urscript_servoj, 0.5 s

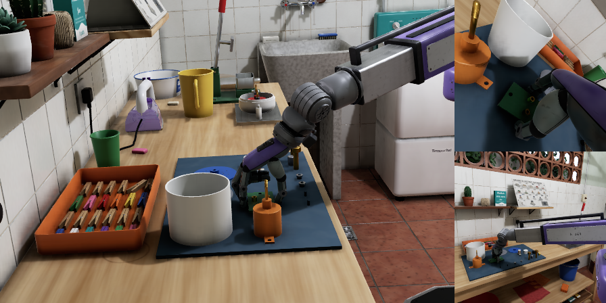R joints 1 79 136 -24 -48 41, 757 -52 24, 0 0 -100, 86 -51 0, 59, tips 15 12 122, 23 87 123, 7 85 123, -9 32 78, -18 33 70. Torso joints 687. Base. Camera 1371 894 513, -47 -82 -32, -86 51 -6
servoj([0.0144, 1.3724, 0.136, -0.4152, -0.8388, 0.7138])
rq_move(93)
set_thumb([0.015, 0.012, 0.122])
set_index([0.023, 0.087, 0.123])
set_middle([0.007, 0.085, 0.123])
set_ring([-0.009, 0.032, 0.078])
set_little([-0.018, 0.033, 0.070])
set_torso([0.687])
set_base([0.000, 0.000, 0.0000])

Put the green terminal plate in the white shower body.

rq_move(110)
set_thumb([0.015, 0.011, 0.122])
set_index([0.023, 0.079, 0.123])
set_middle([0.007, 0.082, 0.123])
set_ring([-0.009, 0.031, 0.078])
set_little([-0.018, 0.033, 0.071])
set_base([0.000, 0.000, 0.0003])
